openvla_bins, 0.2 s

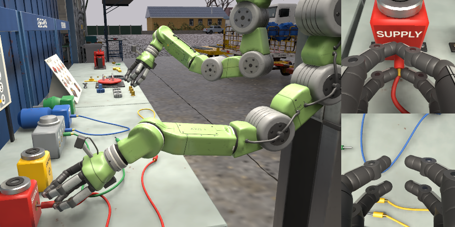R -177 -145 1307, -57 82 -6, -45 -25 86, 16, tips 18 -16 147, 18 16 146, -18 16 147, -18 -16 147. L -264 189 658, -85 53 -4, -21 -26 94, 0, tips 18 2 145, 18 -6 147, -18 -7 146, -18 11 146. Base. Camera 427, -1 -96 -28

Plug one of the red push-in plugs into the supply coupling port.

128 128 128 128 128 128 31 128 128 128 128 128 128 128 128 128 128 128 128 121 128 127 129 128 130 0 128 128 128 128 128 128 128 128 128 128 128 128 128 128 128
